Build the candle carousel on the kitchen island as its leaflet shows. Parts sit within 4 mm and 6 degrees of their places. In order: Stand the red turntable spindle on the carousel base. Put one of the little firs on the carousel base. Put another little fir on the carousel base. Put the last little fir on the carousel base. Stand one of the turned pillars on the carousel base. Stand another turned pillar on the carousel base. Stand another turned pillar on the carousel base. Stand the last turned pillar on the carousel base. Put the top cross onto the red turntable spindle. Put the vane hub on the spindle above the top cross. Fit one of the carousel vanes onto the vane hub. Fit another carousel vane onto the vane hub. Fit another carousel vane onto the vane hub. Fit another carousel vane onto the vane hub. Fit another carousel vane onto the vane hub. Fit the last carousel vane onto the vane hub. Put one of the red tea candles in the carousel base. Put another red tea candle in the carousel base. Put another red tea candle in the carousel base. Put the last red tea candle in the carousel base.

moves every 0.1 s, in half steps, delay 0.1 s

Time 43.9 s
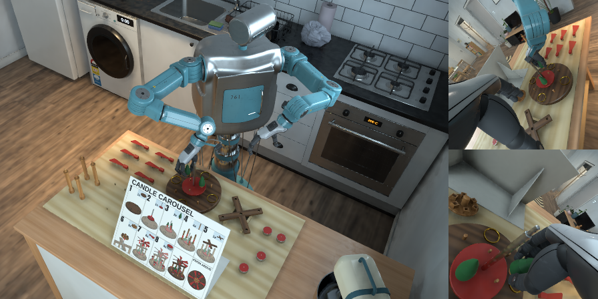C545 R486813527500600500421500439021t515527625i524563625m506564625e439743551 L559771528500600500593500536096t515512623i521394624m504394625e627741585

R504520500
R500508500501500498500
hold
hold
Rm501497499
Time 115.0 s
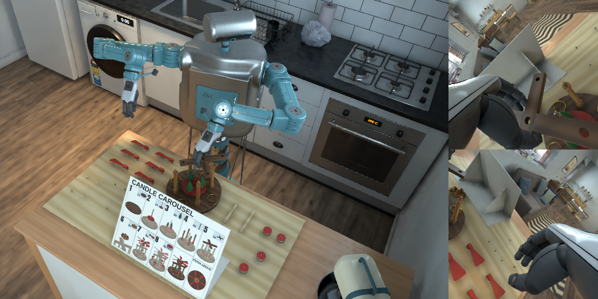C545 R423765564500600500477500403024t515527624i524566625m506566626e382739640 L495781517501600500550500587045t515484624i523424625m507424625e578742540

L480532508
L496522503
hold
hold
Lt499487498i500506499
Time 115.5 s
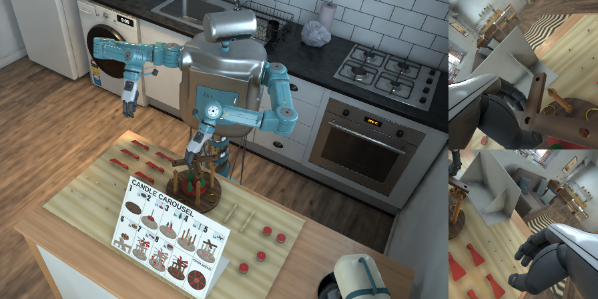C545 R423765564500600500477500403024t515527624i524566625m506566626e382739640 L491786519501600500550500587045t515484624i523424625m507424625e576745540

hold
L500502500
L500508500502500501500
L500510500501502503500
L500512500
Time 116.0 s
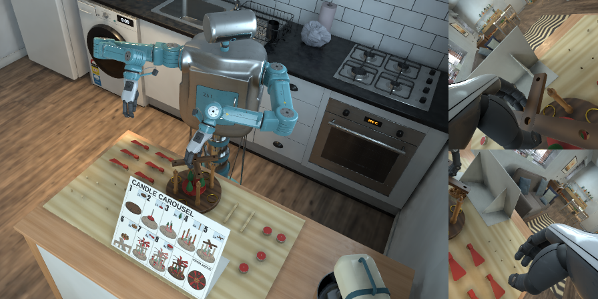C545 R423765564500600500477500403024t515527624i524566625m506566626e382739640 L491787519500600501550499587045t514484624i523425625m507424625e577746540

L500512500
L500512500
L500510500
L500512500
L500512500t502487498
